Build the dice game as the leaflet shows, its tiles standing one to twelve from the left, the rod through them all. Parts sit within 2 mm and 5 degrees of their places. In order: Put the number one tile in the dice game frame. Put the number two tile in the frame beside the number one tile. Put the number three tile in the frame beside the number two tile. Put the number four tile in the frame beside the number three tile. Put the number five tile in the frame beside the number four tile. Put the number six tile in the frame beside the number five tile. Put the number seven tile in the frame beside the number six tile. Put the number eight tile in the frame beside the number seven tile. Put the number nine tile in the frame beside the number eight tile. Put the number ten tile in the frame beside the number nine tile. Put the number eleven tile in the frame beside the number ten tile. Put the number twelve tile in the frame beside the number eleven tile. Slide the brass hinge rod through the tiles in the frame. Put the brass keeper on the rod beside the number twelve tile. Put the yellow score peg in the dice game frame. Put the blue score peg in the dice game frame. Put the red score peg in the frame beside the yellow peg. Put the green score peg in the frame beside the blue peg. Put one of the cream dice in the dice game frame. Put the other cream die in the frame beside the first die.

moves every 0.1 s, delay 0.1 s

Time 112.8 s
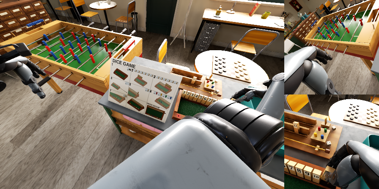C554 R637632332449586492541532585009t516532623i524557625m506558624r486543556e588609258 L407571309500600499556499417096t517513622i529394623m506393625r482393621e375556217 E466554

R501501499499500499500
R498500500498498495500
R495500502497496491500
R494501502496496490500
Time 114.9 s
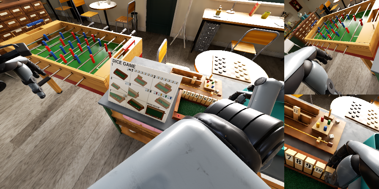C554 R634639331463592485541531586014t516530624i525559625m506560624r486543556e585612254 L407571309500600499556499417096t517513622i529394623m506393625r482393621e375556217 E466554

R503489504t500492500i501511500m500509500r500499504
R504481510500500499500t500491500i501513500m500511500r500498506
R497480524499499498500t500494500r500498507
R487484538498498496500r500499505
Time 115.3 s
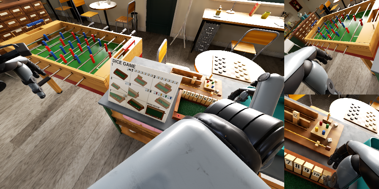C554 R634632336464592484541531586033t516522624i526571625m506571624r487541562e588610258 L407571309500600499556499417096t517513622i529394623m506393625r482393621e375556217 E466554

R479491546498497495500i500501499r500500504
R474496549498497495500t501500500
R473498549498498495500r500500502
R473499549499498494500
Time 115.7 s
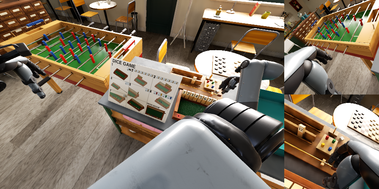C554 R624630356472594479540531586034t517521624i526572624m506572624r487540566e590608270 L407571309500600499556499417096t517513622i529394623m506393625r482393621e375556217 E466554

R473499549499497494500
R473499549499497494500
R472499549499497495500
R472500548499497495500
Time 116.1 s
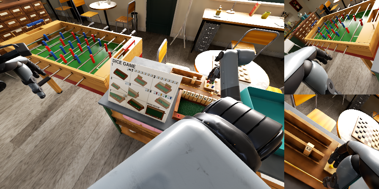C554 R612629378481595476538530587034t517521624i526572624m506572624r487540567e588605286 L407571309500600499556499417096t517513622i529394623m506393625r482393621e375556217 E466554

R473503545499498494500
R475508539499498495500
R483514523500498497500
R491517507
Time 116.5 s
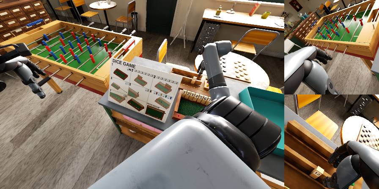C554 R603632393488596473538529588034t517521624i526572624m506572624r487540567e585602297 L407571309500600499556499417096t517513622i529394623m506393625r482393621e375556217 E466554

R496513499
hold
R500500499500500500500
R500500500
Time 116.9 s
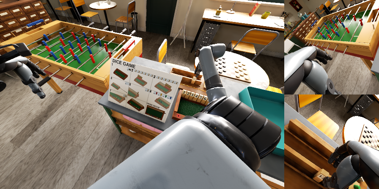C554 R602636394488596474538528588034t517521624i526572624m506572624r487540567e584603298 L407571309500600499556499417096t517513622i529394623m506393625r482393621e375556217 E466554

hold
R500501500t500503500i500498500m500498500
R499505498t500505500i500496500m500496500
R498510496t500505500m500496500
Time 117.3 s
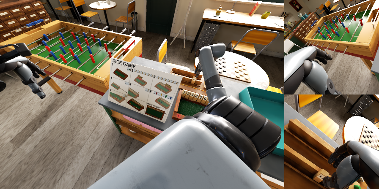C554 R602637394488596474538529588030t517524624i526570624m506570624r487540567e584603298 L407571309500600499556499417096t517513622i529394623m506393625r482393621e375556217 E466554

R497512495t500504500i500496500m500496500
R497512496t500504500i500496500m500496500
R498510497499500499500t500504500m500496500
R499506498t500504500i500496500m500496500
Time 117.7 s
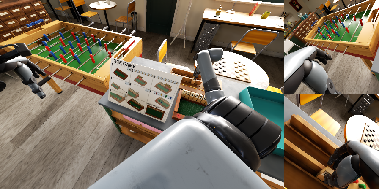C554 R600642392489596473538529588020t517529624i525566624m506565624r487540567e583605296 L407571309501600499556499417096t517513622i529394623m506393625r482393621e375556217 E466554

R499503499t500504500i500496500m500496500
Rt500504500i500496500m500496500
R500500499t500504500i500496500m500495500
Rt500499500i500496500m500496500
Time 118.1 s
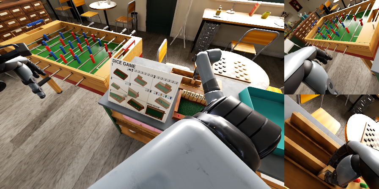C554 R600642392489596473538529588012t517532624i525561624m506561625r487540567e583605296 L407571309501600499556499417096t517513622i529394623m506393625r482393621e375556217 E466554

Rt500501500i500498501m500499500
R500500500t500509497i500499499m500498498r500500499
Rt501517495i500496498m500495497r500500497
Rt502520493i499493497m500492496
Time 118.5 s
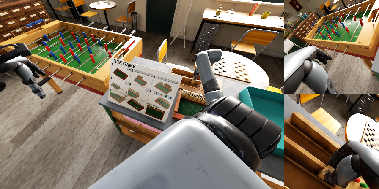C554 R600642392489596473538529588010t517534623i525560624m506560624r487540565e583605295 L407571309501600499556499417096t517513622i529394623m506393625r482393621e375556217 E466554

R500498501t502518494r500500497
R501490504i499492497m500491496r500500497
R503480507r500500497
R506468509r500500497
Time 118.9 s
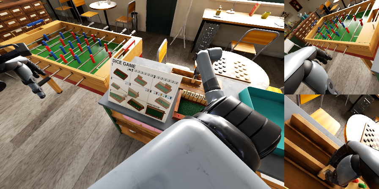C554 R601638393489596473538529588009t517535623i525560624m506560624r487540562e583604298 L407571309500600499556499417096t517513622i529394623m506393625r482393621e375556217 E466554

R510460506
R517466489r500501497
R523478471
R526489459501500501500
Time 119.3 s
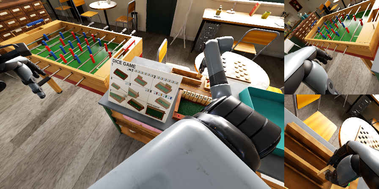C554 R608625389489596473538529588009t517535623i525560624m506560624r487541558e588600296 L407571309501600499556499417096t517513622i529394623m506393625r482393621e376556217 E466554

R526495455r500501498
R526498454
R525499455
R524499455499499500500
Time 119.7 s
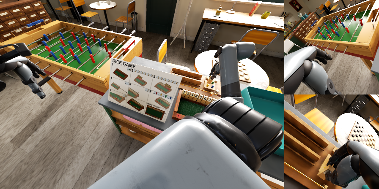C554 R619623369489596474538528588009t517535623i525560624m506560624r487542556e591605281 L407571309501600499556499417096t517513622i529394623m506393625r482393621e375556217 E466554

R525499455
R525498455
R525498454
R525499454
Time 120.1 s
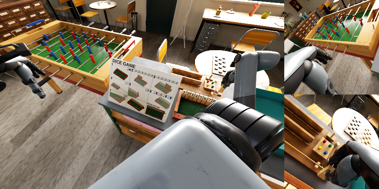C554 R630623349489596474537528589009t517535623i525560624m506560624r487542556e592606267 L407571309501600499556499417096t517513622i529394623m506393625r482393621e375556217 E466554

R524500456
R522505461500499500500
R519512468
R511517482
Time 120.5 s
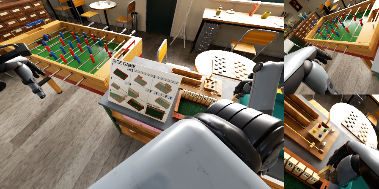C554 R639625332489596474536528589009t517535623i525560624m506560624r487542556e591607255 L407571309501600499556499417096t517513622i529394623m506393625r482393621e375556217 E466554

R504517495
R500513500t504517494r500501500
hold
hold
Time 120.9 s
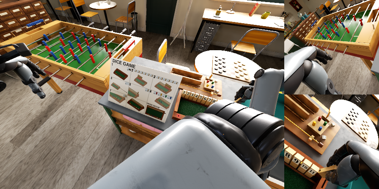C554 R641630331489596474536528589009t517535623i525560624m506560624r486543556e590608254 L407571309501600499556499417096t517513622i529394623m506393625r482393621e375556217 E466554

hold
R499498502499499498500
R499496503499499496500
R499496503499498494500
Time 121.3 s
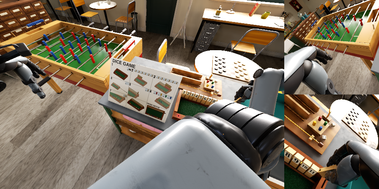C554 R641629331492596473536528589009t518535623i525560624m506559624r486543556e590607254 L407571309500600499556499417096t517513622i529394623m506393625r482393621e375556217 E466554

R498498502498497493500
R498499501498496493500
R498500501499496493500
R499500501499496492500
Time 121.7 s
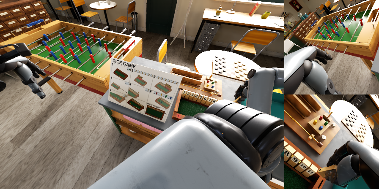C554 R640628332504596471534526590009t518535623i525560624m506559624r486543556e590607252 L407571309500600499556499417096t517513622i529394623m506393625r482393621e375556217 E466554

R498500501498496492500
R498501501498497493500
R498501501498497493500
R498500500499497493500
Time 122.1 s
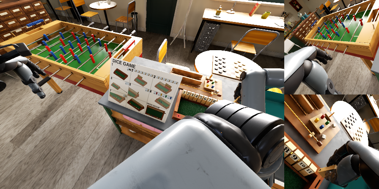C554 R640628332517593469532525591009t518535623i525560624m506559624r486543556e590607249 L407571309500600499556499417096t517513622i529394623m506393625r482393621e375556217 E466554

R498500500499497495500
Rt501516494i499491497m500492497
hold
R500500500500500500500
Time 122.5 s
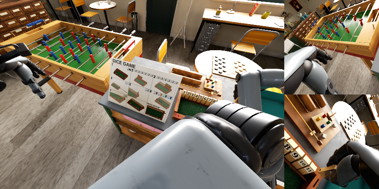C554 R640628332522592468531524592009t518535623i525560624m506559624r486543556e589607248 L407571309501600499556499417096t517513622i529394623m506393625r482393621e375556217 E466554

hold
R500501500
R499505498499500501500
R499510497498499502500
R499511496498499502500
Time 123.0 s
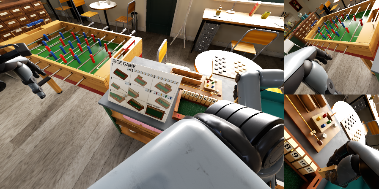C554 R640630332521592467531525592009t517534623i525560624m506559624r486543556e589607248 L407571309501600499556499417096t517513622i529394623m506393625r482393621e375556217 E466554

R498510496498500502500
R499508497
R500506498
R500505498
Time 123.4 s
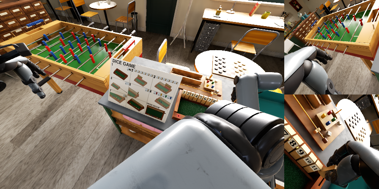C554 R639634330519592465530528591009t517534623i525560624m506559624r486543556e588608247 L407571309500600499556499417096t517513622i529394623m506393625r482393621e375556217 E466554

R499505498
R498503499
R497501501
hold
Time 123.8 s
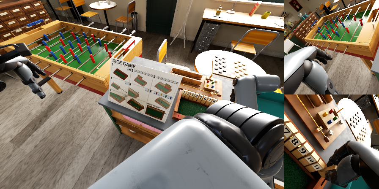C554 R639636330519592465530528591009t517534623i525560624m506559624r486543556e587608247 L407571309500600499556499417096t517513622i529394623m506393625r482393621e375556217 E466554

hold
R499501499
R499503499
R500505498
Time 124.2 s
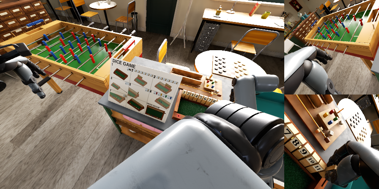C554 R638636330519592465530528591009t517534623i525560624m506559624r486543556e587608246 L407571309500600499556499417096t517513622i529394623m506393625r482393621e375556217 E466554

R500506497
R500506497
R500506497
R500505498
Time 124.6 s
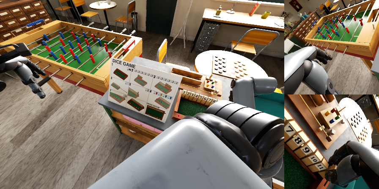C554 R638639329519592465530528591009t517534623i525560624m506559624r486543556e586609245 L407571309501600499556499417096t517513622i529394623m506393625r482393621e375556217 E466554

R500504498
R500503499
R500503499
hold
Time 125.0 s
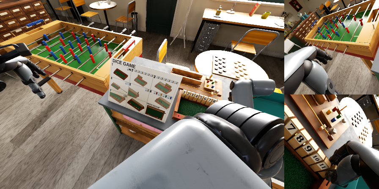C554 R638640328519592466530528591009t517534623i525560624m506559624r486543556e586609245 L407571309501600499556499417096t517513622i529394623m506393625r482393621e376556217 E466554

hold
R500501499t501509498i500496499m500496499
R500500500t500501500i500500501m500499500
Rt500499500i500501500m500501500
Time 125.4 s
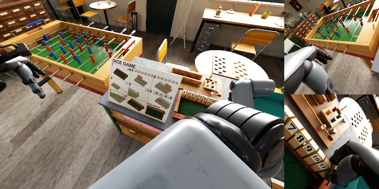C554 R638640328519592466530528591010t517533624i525560624m506560625r486543556e585609245 L407571309501600499556499417096t517513622i529394623m506393625r482393621e375556217 E466554

R501500500t500499500i500502500m500502500
Rt500499499i500503499m500503499
Rt500498500i500504500m500503500
R500499500t500491500i501511501m500509500r500498504
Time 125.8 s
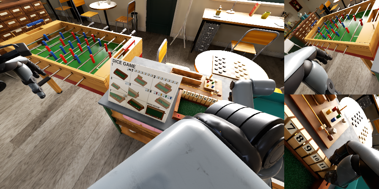C554 R638640328519592465530528591015t517531623i525562623m506562624r486543556e586609245 L407571309501600499556499417096t517513622i529394623m506393625r482393621e375556217 E466554

R500496501i501513501r500497506
R502490503i501513501m500506500r500498507
R505482505500499500500i500503500r500499506
R507475503504498503500i500498500m500501500r500500504
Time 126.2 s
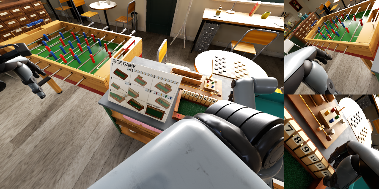C554 R639637329519592465530528591033t517523624i526575625m506570624r487540563e586608246 L407571309501600499556499417096t517513622i529394623m506393625r482393621e375556217 E466554

R508473498508498505500i500496500
R507475492512498507500r500500501
R505480488514497508500r500500501
R505483487515497509500
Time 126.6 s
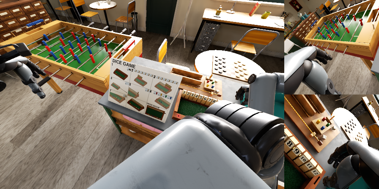C554 R642625327511598482523515596032t517522624i526571625m506571625r487540566e587607244 L407571309501600499556499417096t517513622i529394623m506393625r482393621e375556217 E466554

R505485488514497509500
R504489490511498507500
R503492493508498504500
R501496496504499502500
